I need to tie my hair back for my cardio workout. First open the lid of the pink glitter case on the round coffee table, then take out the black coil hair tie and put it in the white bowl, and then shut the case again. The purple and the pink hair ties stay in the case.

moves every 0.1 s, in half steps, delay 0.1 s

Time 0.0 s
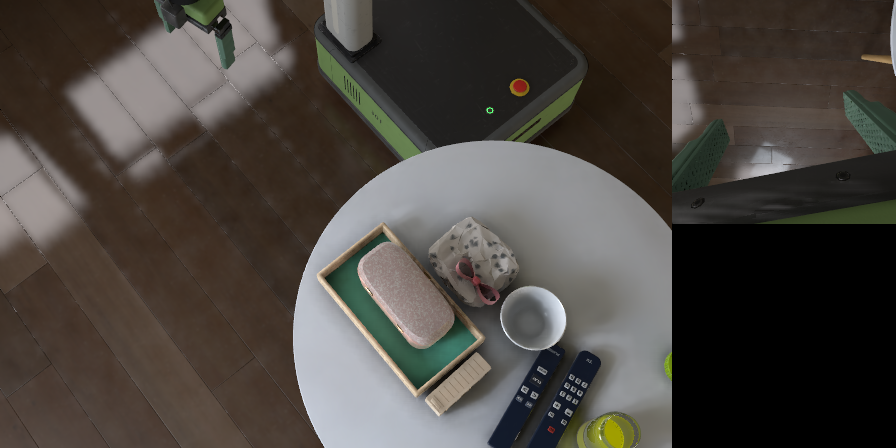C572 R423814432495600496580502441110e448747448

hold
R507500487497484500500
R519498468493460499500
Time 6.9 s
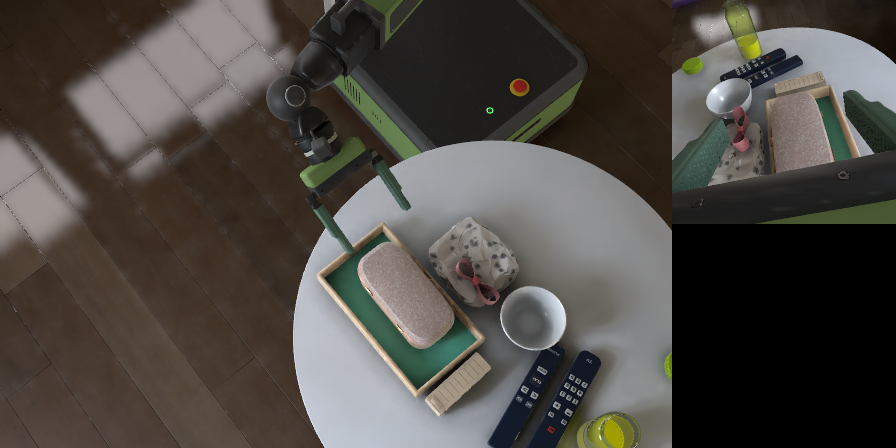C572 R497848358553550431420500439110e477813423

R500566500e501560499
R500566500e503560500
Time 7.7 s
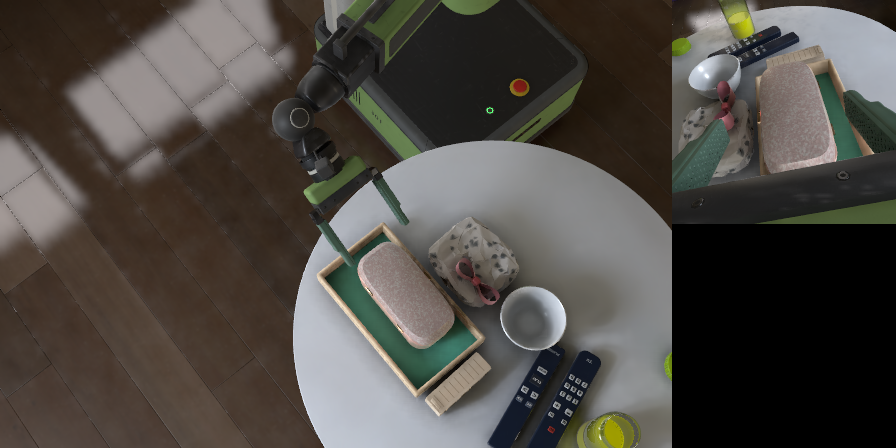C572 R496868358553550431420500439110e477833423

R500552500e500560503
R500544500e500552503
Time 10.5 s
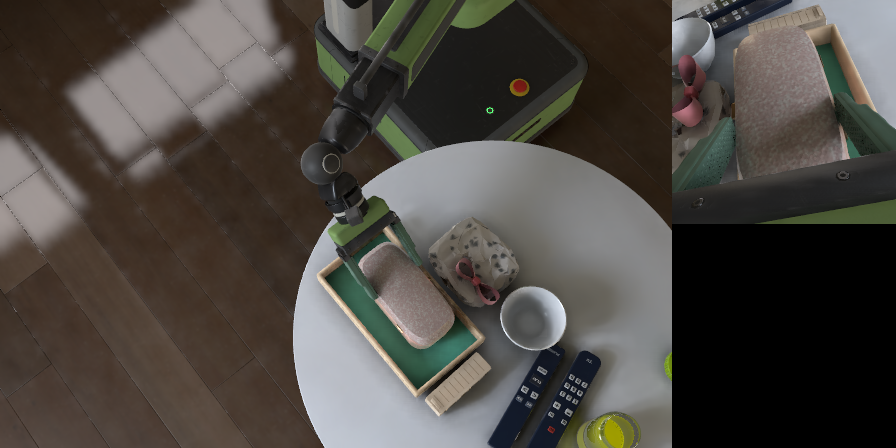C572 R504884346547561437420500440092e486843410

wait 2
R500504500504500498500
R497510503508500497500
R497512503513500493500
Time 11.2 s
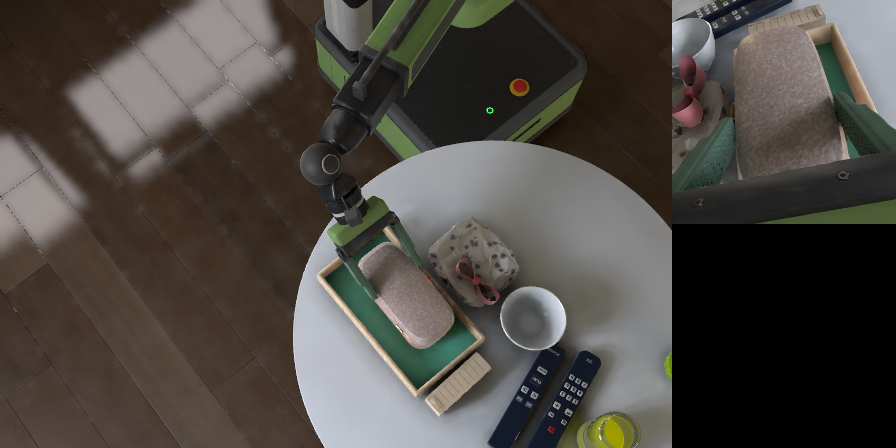C572 R504884346549561438420502440092e485843408

R496494499522500468500
R494486494527502460500
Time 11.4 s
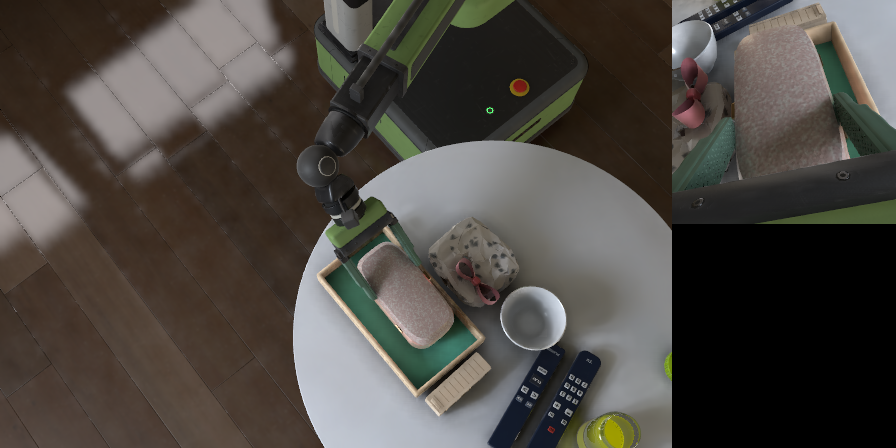C572 R504884346552561440421508440093e482843407

R491480492534502453500
R490478490541500448500
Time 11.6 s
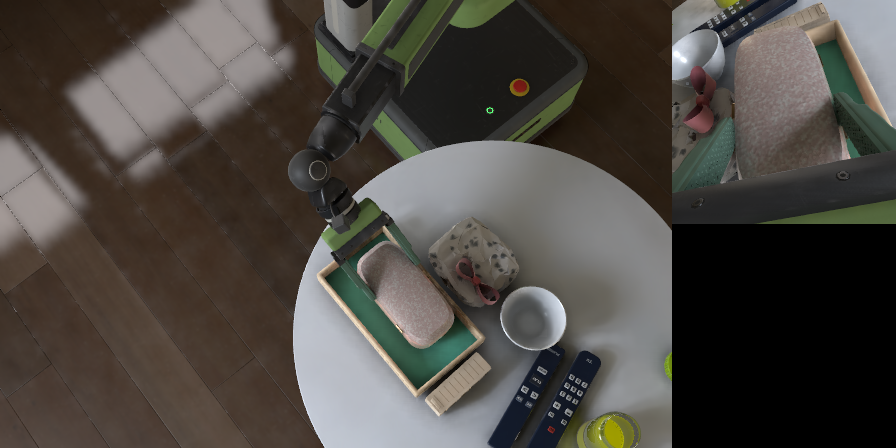C572 R503882346560558445423524441092e477843403

R487478488548498449500
R488482489541496459500
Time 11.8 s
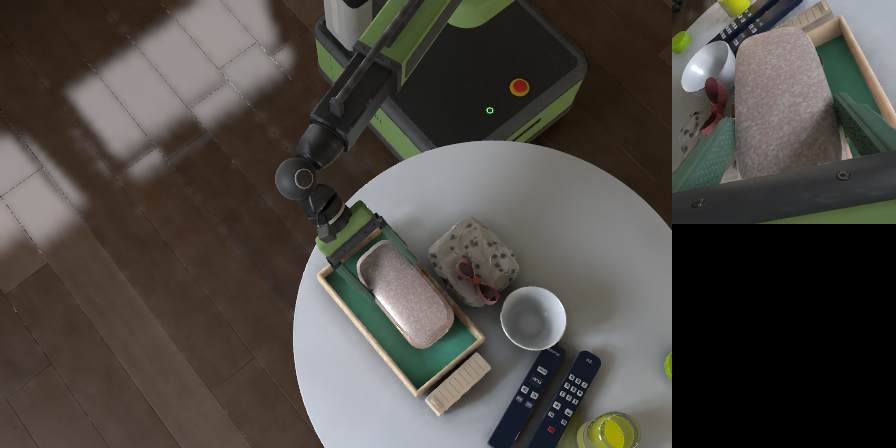C572 R502880345566555449426537444092e471843398

R491490492529496475500
R496496496515498487500
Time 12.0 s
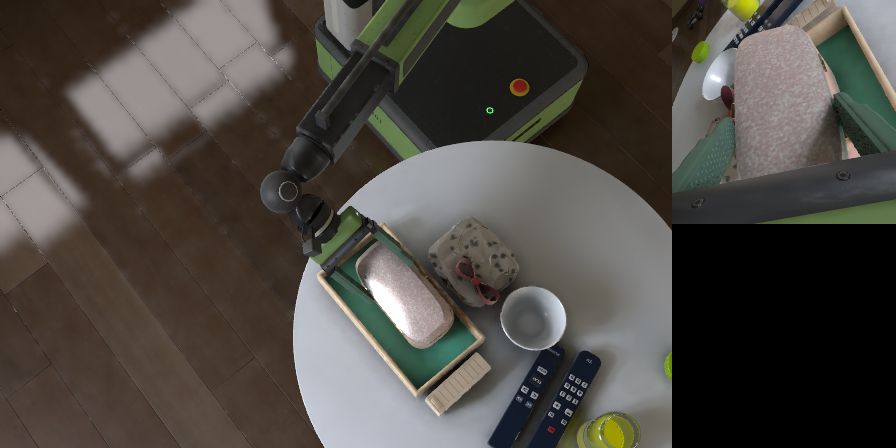C572 R501879344573553456431551448092e466843393

hold
R501500499
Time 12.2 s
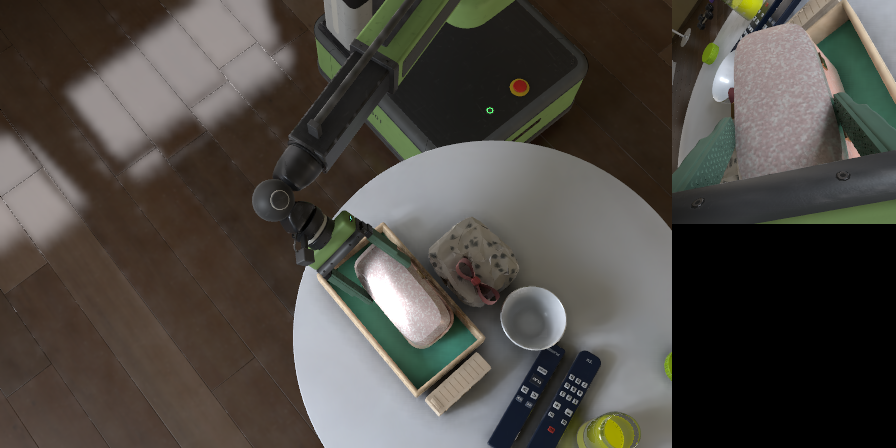C572 R501879344574552459433555450092e466844392

hold
hold
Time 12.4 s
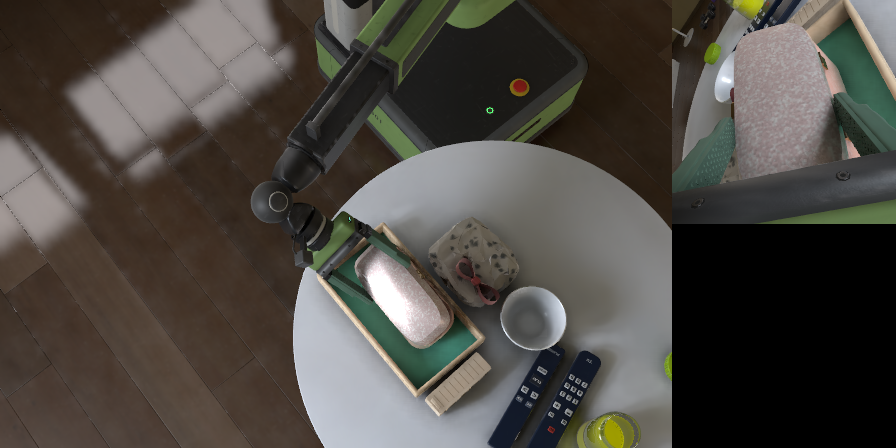C572 R501879344575552459434556450092e465843392

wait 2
R500500500500500500517
hold
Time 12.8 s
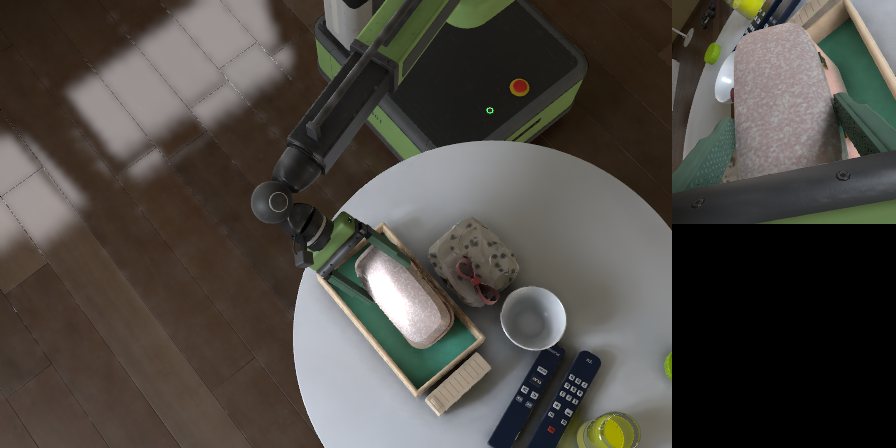C572 R501879344575552459434556450092e466843392

hold
R500500500
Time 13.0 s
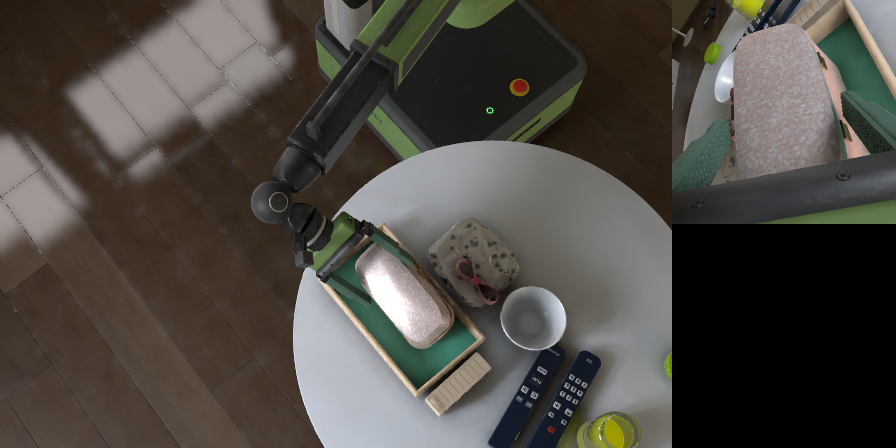C572 R501879344575552459434556450109e466843392

hold
R495484487494506494500
R488464472484516488500
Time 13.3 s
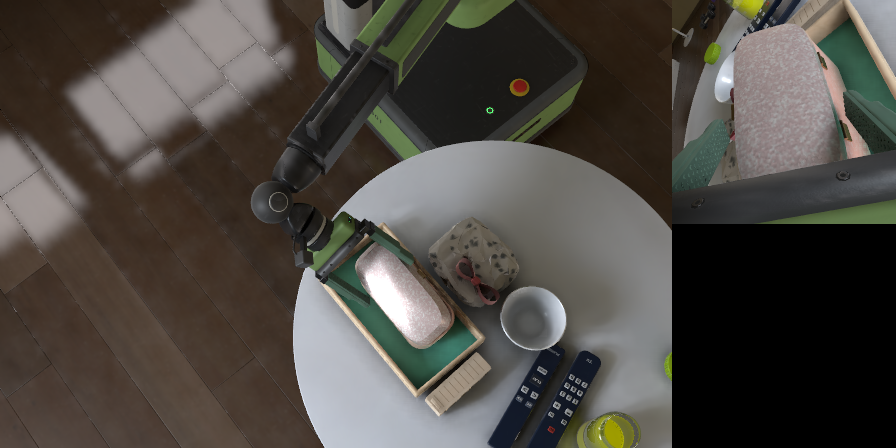C572 R501879344575552459434556450109e465843392

R483450451476532488500
R481448435470548491479
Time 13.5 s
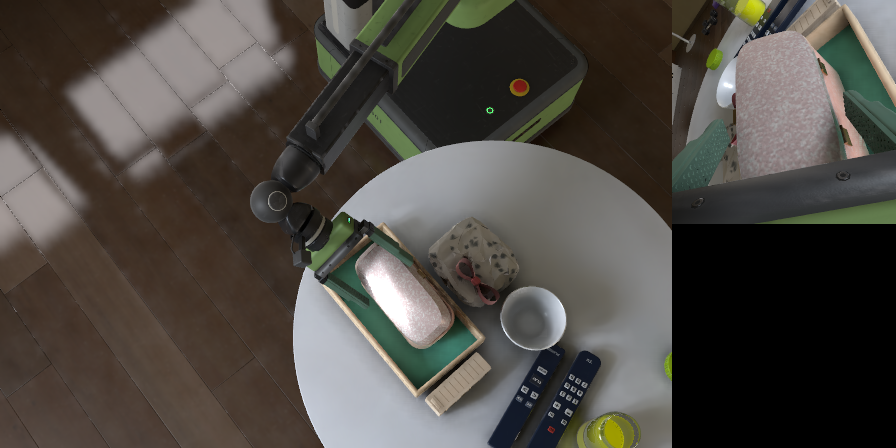C572 R500876341574548453433556451109e465843394

R490452424465562502500
R495456421461570515469
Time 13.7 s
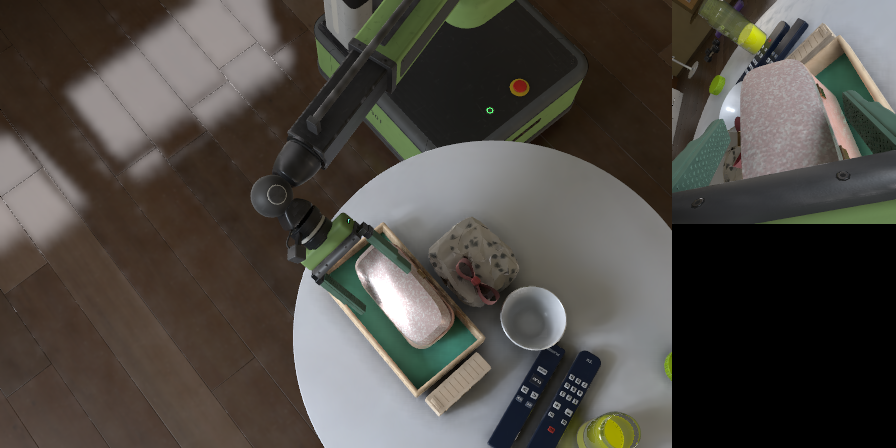C572 R498871334565541436426552458088e469843397

R497462434462576525500
R492466451468582528476
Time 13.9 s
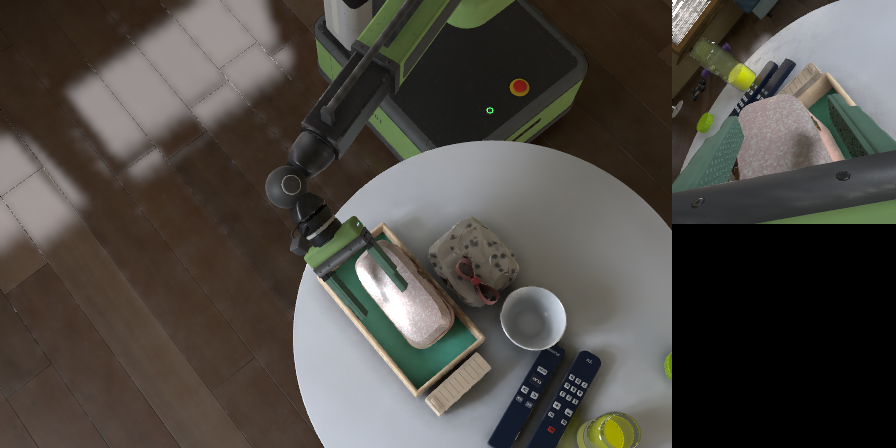C572 R498868328548536420415543469070e480843402

R495484476482584527500
R501504499496584527473
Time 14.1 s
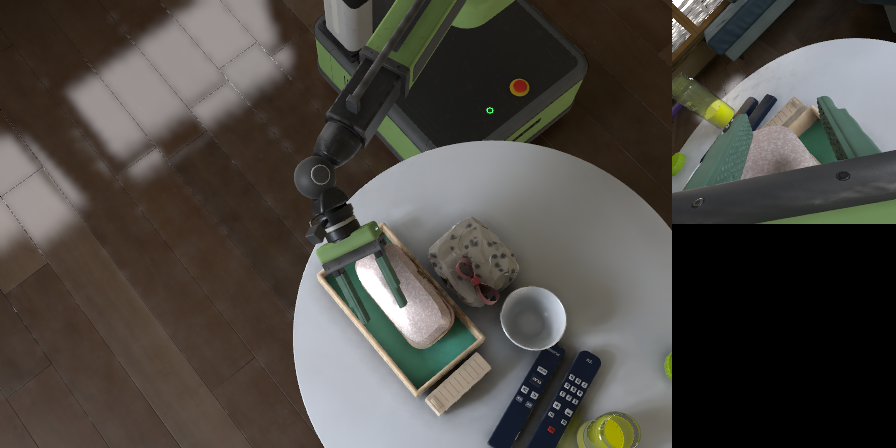C572 R498866325532534411409537482051e493843407

R517512508503574525500
R533510509505558524500
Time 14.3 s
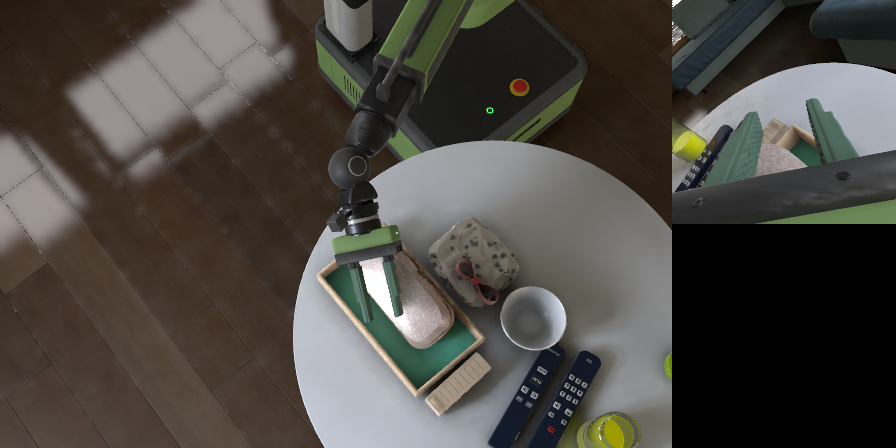C572 R498868325508536407405530503030e507843410

R547504506503544523500
R554500502503538520483
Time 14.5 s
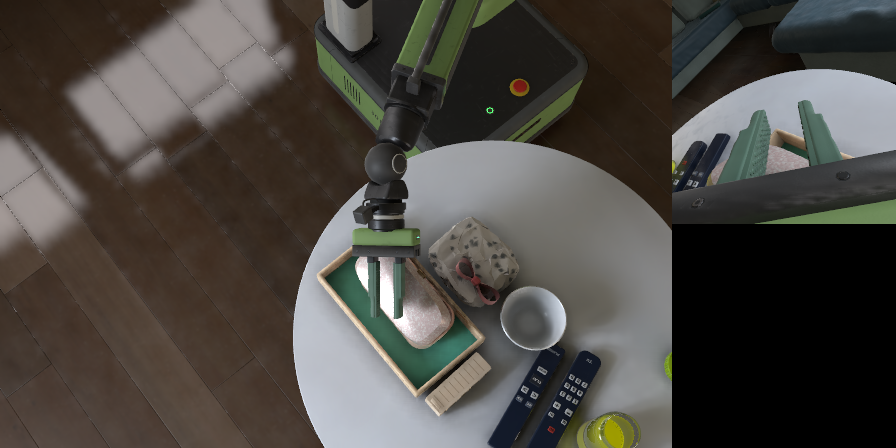C572 R501869326491538408405524519029e518843411

R561490500500534520500
R568480498495532520500
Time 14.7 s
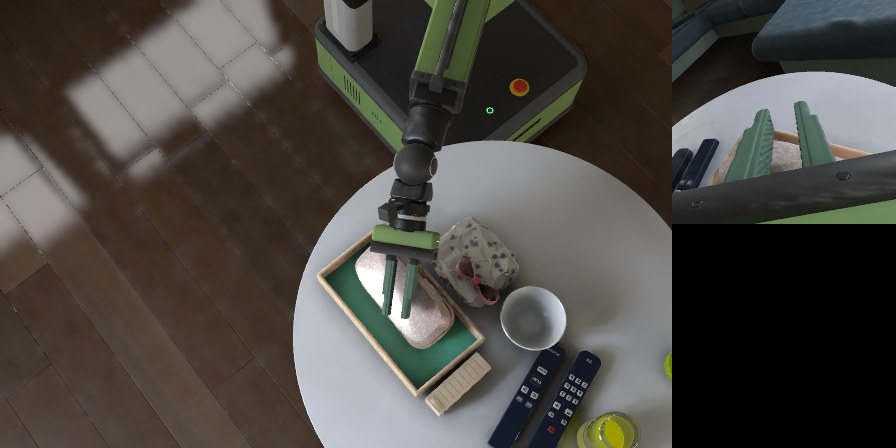C572 R505869326479538410406518529012e528843410

R572472503493534521488
R573470522495546520500
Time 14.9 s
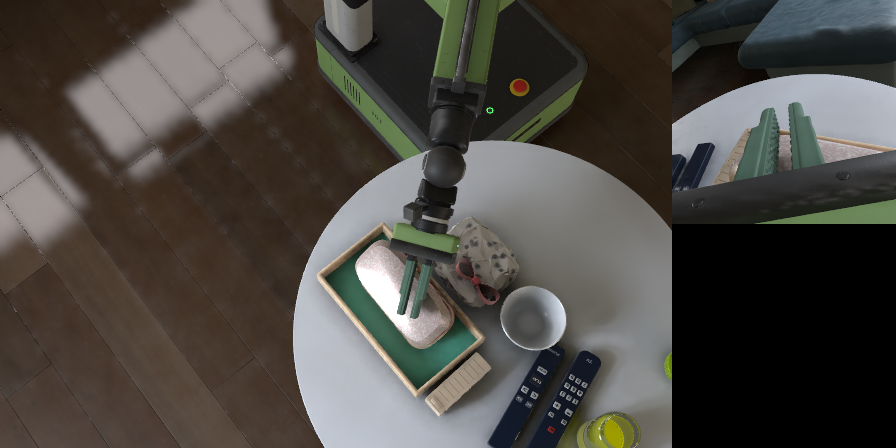C572 R511868326470536412408513537005e538843409

R569474546496556518500
R548494574505562513500
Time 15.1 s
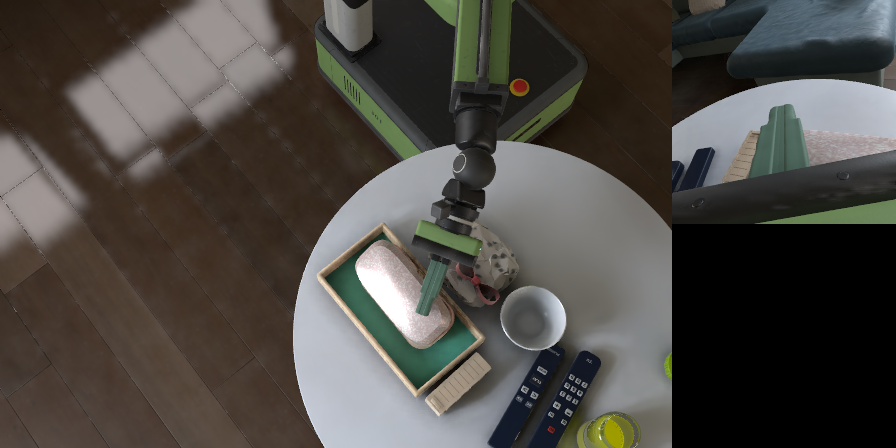C572 R519866329453533418415508552000e551843408

R526524591514560502500
R504554598525554491500
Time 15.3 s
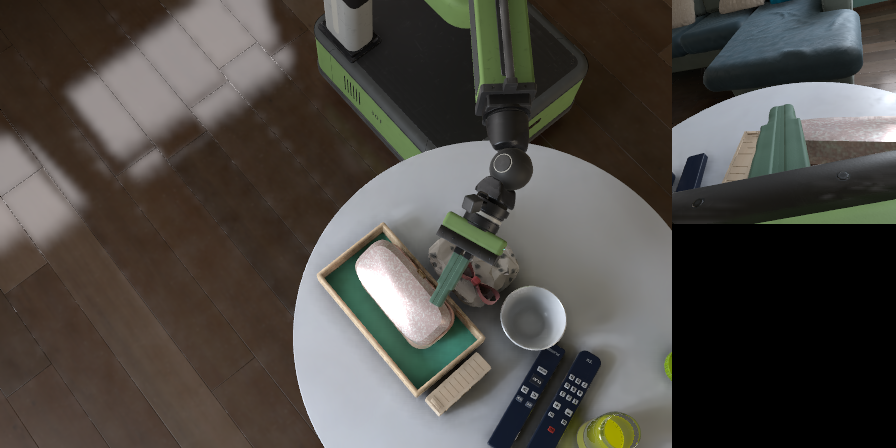C572 R521866333443533425422505562000e561843409

R491574594531546482500
R475576567529534478500
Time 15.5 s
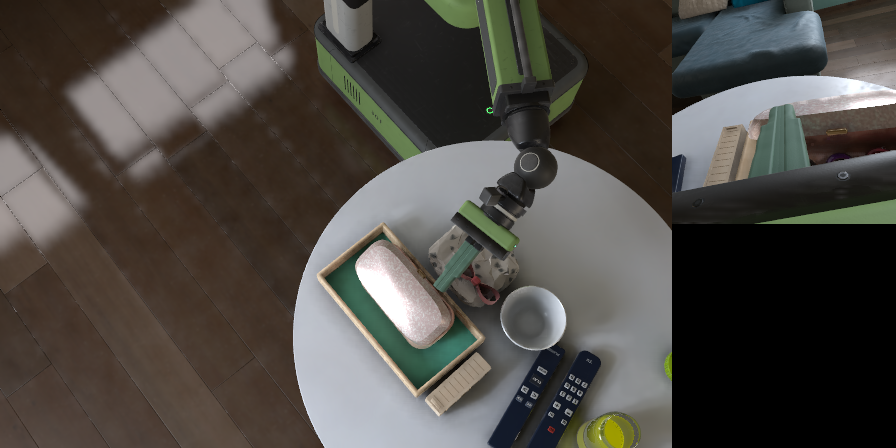C572 R522870341433539437432503573000e565843408

R467564538524524478500
R461534509511514488500
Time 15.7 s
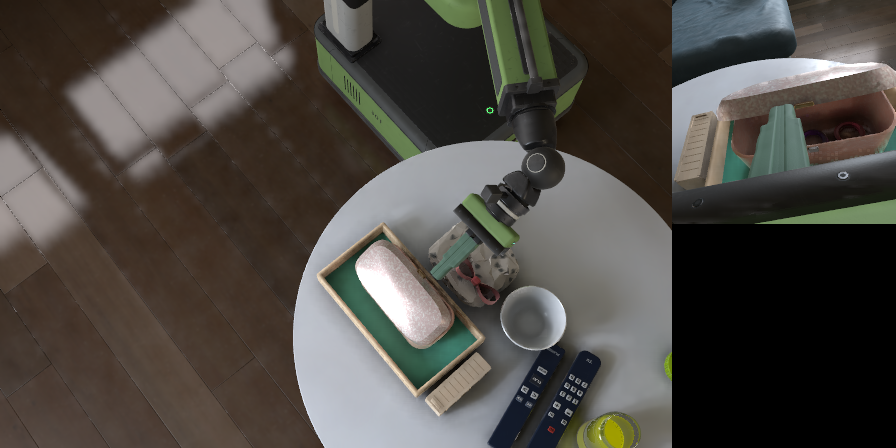C572 R520875347430548446439501579000e563843407

R464500491501506501500
R463470481492502512500
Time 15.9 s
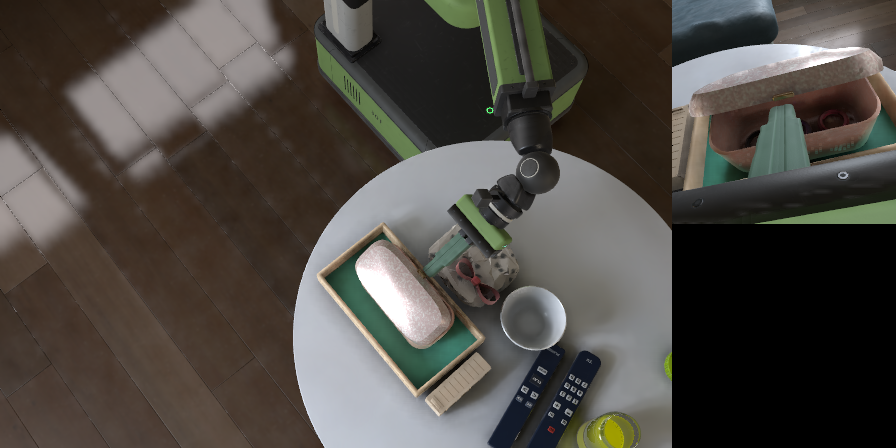C572 R517878347430552450442500582000e561843405

R461450474486500520500
R460442470484500523500
